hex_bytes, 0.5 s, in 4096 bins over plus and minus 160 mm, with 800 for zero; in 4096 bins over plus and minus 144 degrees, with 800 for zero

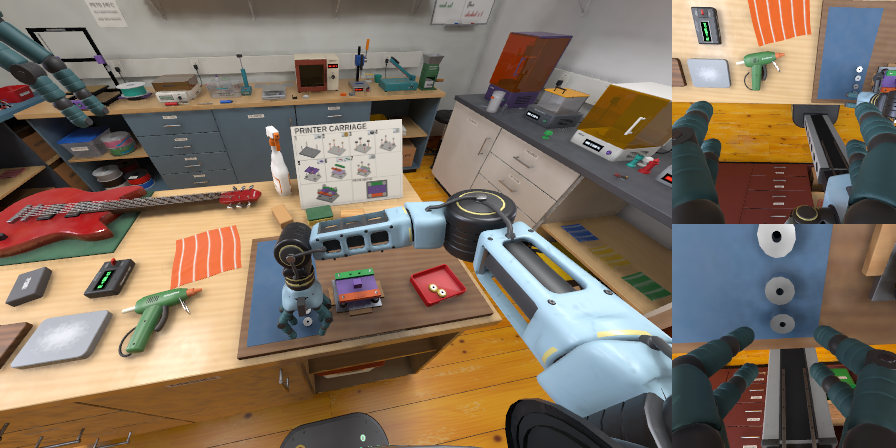R -65 532 199, 4 95 -29, 99 -1 12, 48, tips 18 -32 131, 19 32 131, -19 32 131, -19 -32 131. L -372 97 282, 0 100 0, 98 0 17, 112, tips 19 66 131, 19 -66 131, -19 -66 131, -19 66 131. Base. Head -10 45. Camera 1448, 0 71 70, 100 0 0

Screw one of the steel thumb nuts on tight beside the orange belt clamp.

8428008AB7FA8067D8CCD8008B080280075880180075B8038008AA800800800800800800800000800800800800800800800800800800800800800800800800800
